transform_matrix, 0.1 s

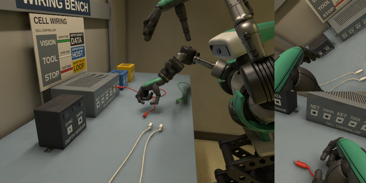R 545 102 35, 3 42 -91, 100 -8 -1, 12, tips 17 28 106, 17 66 108, 7 44 74, -10 40 66, -21 40 59. L 452 309 340, 0 0 -100, -100 0 0, 96, tips 15 12 123, 21 -106 124, 4 -106 125, -13 -107 122, -28 -104 102. Base. Camera 408 945 370, 20 -93 -30, -98 -21 0
right matrix: 0.075 0.997 0.028 0.545 0.905 -0.080 0.418 0.102 0.419 -0.006 -0.908 0.035; gripper: 0.012; thumb: 0.017 0.028 0.106; index: 0.017 0.066 0.108; middle: 0.007 0.044 0.074; ring: -0.010 0.040 0.066; little: -0.021 0.040 0.059
left matrix: 0.000 -1.000 0.000 0.452 -1.000 0.000 0.000 0.309 0.000 0.000 -1.000 0.340; gripper: 0.096; thumb: 0.015 0.012 0.123; index: 0.021 -0.106 0.124; middle: 0.004 -0.106 0.125; ring: -0.013 -0.107 0.122; little: -0.028 -0.104 0.102
base: 0.000 0.000 0.000

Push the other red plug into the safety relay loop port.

right matrix: 0.078 0.997 0.027 0.546 0.904 -0.082 0.420 0.113 0.421 -0.008 -0.907 0.031
left matrix: 0.001 -1.000 -0.001 0.452 -1.000 -0.001 0.000 0.308 0.000 0.001 -1.000 0.340
